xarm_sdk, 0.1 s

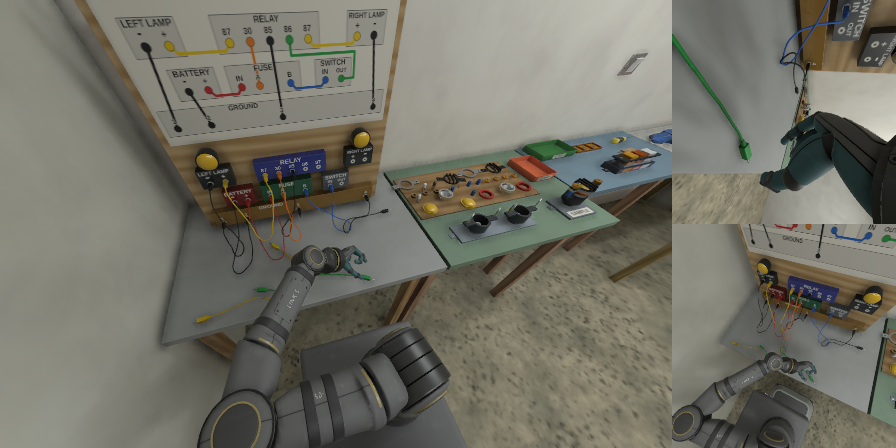R 347 -32 64, -35 -60 -72, 86 -52 1, 30, tips 13 10 104, 13 69 106, 5 36 63. Base. Head -15 48. Camera 15 139 668, 65 -17 -74, -26 -97 0
arm.set_servo_cartesian([347.3, -32.4, 63.6, 178.9, 43.8, 58.2])
arm.set_gripper_position(315)
arm.move_thumb(12.6, 10.0, 104.5)
arm.move_index(12.8, 68.6, 105.7)
arm.move_middle(5.3, 36.3, 62.5)
base.move(0.0, 0.0, 0.0)
head.move(-14.9, 48.1)

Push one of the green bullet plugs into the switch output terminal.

arm.set_servo_cartesian([339.3, -29.5, 39.7, 179.4, 44.1, 57.5])
arm.move_thumb(12.5, 10.1, 104.6)
arm.move_index(12.9, 67.9, 105.4)
arm.move_middle(5.4, 36.6, 62.1)
head.move(-14.8, 48.0)
